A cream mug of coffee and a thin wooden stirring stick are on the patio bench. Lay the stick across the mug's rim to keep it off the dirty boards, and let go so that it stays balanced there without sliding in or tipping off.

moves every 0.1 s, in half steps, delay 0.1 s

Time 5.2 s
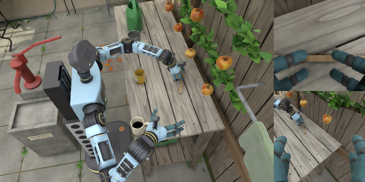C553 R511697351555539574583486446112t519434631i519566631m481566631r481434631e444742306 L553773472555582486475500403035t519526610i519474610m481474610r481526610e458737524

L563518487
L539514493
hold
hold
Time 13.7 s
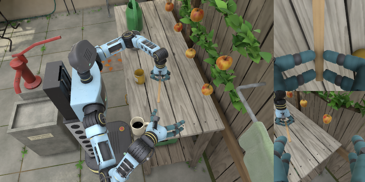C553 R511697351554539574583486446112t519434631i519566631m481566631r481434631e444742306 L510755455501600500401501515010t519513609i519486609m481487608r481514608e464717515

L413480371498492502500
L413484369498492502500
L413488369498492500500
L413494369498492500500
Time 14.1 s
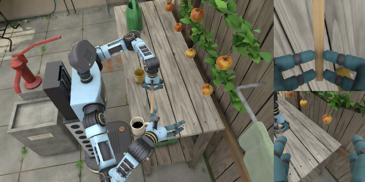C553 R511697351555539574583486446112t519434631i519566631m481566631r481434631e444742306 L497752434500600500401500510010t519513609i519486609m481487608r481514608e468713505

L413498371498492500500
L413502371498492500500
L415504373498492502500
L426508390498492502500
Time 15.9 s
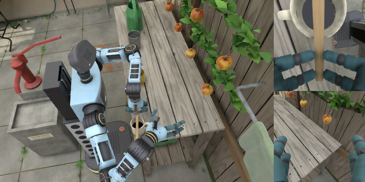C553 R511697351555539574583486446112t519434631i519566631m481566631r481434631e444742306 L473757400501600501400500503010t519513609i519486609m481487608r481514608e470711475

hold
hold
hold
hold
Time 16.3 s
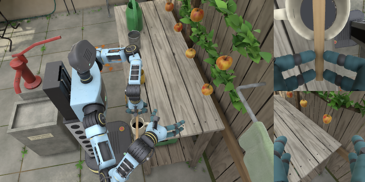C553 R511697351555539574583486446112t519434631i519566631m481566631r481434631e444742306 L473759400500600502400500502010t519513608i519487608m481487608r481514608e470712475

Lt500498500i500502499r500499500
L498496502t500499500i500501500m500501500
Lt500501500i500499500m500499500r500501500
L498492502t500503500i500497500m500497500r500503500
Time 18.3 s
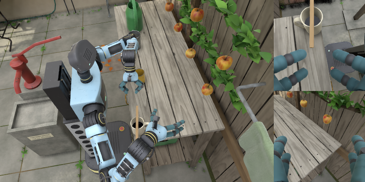C553 R511697351554539574583486446112t519434631i519566631m481566631r481434631e444742306 L467734417499585448400500503038t519527612i519473611m481473612r481527611e465721514

hold
hold
hold
hold
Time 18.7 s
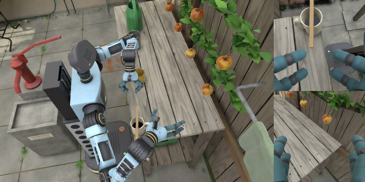C553 R511697351554539574583486446112t519434631i519566631m481566631r481434631e444742306 L467734417499585447400500503038t519527612i519473611m481473612r481527611e465721515

hold
hold
hold
hold
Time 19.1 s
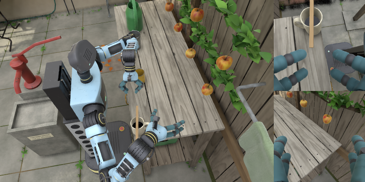C553 R511697351555539574583486446112t519434631i519566631m481566631r481434631e444742306 L467734417499585447400500503038t519527612i519473611m481473612r481527611e465721515

done
